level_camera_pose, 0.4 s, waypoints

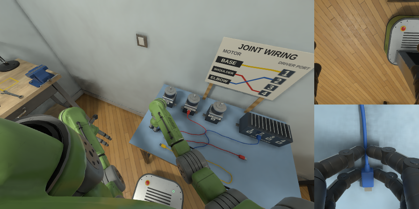R 4 759 360, 0 100 0, -74 0 -68, 1, tips 19 -9 145, 18 7 144, -18 15 146, -18 -14 146. L -356 688 254, 0 100 0, 96 0 -26, 126, tips 18 74 147, 18 -74 147, -18 -74 147, -18 74 147. Base. Camera 774, 0 81 59, 100 0 0
R501690340500600500426500432001t500500500i500500500m500500500r500500500 L411672314500600500596500474126t500500500i500500500m500500500r500500500 B500500500

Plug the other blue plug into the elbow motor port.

R502687340500600500426500432000t500521487i500470481m500462478r500537477
